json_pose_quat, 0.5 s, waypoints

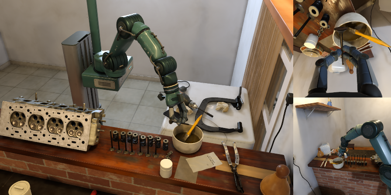R 507 -361 130, 34 -26 -90, 55 84 -4, 1, tips 0 -8 122, 10 8 123, -10 7 123. Camera 570 -1162 772, -20 81 -55, 97 24 0
{"arm": {"position": [0.507, -0.361, 0.130], "rotation": [0.206, 0.274, 0.936, -0.080], "gripper": 0.001, "thumb": [0.000, -0.008, 0.122], "index": [0.010, 0.008, 0.123], "middle": [-0.010, 0.007, 0.123]}}

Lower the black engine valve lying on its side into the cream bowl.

{"arm": {"position": [0.542, -0.369, 0.129], "rotation": [0.286, 0.020, 0.958, -0.026], "gripper": 0.000, "thumb": [0.000, 0.001, 0.118], "index": [0.010, 0.001, 0.120], "middle": [-0.010, 0.001, 0.120]}}
